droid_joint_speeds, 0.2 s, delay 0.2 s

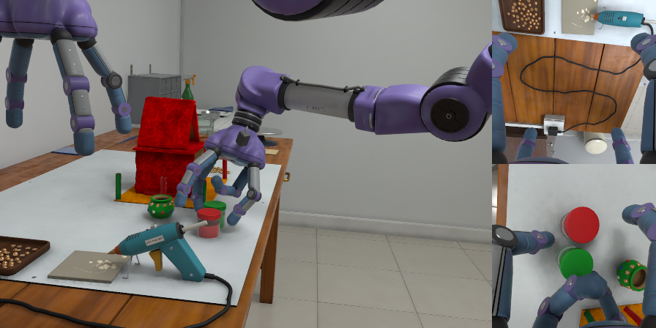R joints 34 22 57 78 -108 43, 686 -388 33, 15 40 -91, 94 -34 0, 73, tips 0 -51 178, 98 0 179, 0 42 177, 26 0 113. L joints 63 -21 43 41 -136 134, 737 7 244, 0 0 -100, -40 -92 0, 195, tips 0 110 179, 110 0 179, 0 -110 179, -110 0 179. Camera 267 475 344, 37 -90 -21, -92 -39 5

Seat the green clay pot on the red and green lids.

[0.00, 0.01, 0.03, 0.02, -0.03, 0.03, 0.59, 0.000, 0.000, 0.000, 0.000, 0.000, 0.000, 0.000, 0.000, 0.000, 0.000, 0.000, 0.000, 0.00, 0.00, 0.00, 0.00, 0.00, 0.00, 0.00, 0.000, 0.000, 0.000, 0.000, 0.000, 0.000, 0.000, 0.000, 0.000, 0.000, 0.000, 0.000]
